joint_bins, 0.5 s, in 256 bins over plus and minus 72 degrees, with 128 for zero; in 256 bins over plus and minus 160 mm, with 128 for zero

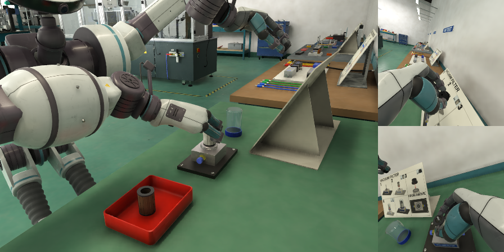R joints 131 31 -98 132 34 -51 137, 567 209 96, -11 76 -64, 99 12 -1, 25, tips 21 35 153, 30 82 155, 6 80 153. L joints 20 124 29 132 64 -106 170, 635 456 300, 68 30 -67, 27 -95 -15, 15, tips 22 -39 153, 34 -76 155, 9 -73 154. Torso joints 279. Camera 1020 -345 393, -64 68 -37, 73 68 -2

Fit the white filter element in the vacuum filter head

128 128 128 128 128 128 128 22 128 128 128 128 128 128 128 128 128 128 128 128 128 128 128 128 1 128 128 128 128 128 128 128 128 128 128
